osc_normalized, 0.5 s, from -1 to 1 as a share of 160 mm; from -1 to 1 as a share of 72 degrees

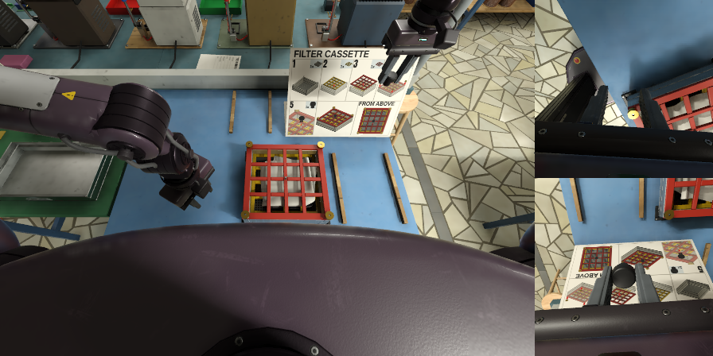R 568 -310 313, 1 0 -100, -4 100 0, 28. L 291 169 182, 0 0 -100, 87 -49 0, 40. Base. Camera 117 0 668, 42 0 -91, 1 -100 0

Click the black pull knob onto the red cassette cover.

[-0.033, 0.053, -0.039, 0.000, 0.000, 0.000, 1.00, 0.007, 0.000, -0.002, 0.000, 0.000, 0.000, 0.27, -0.003, 0.000, 0.000]
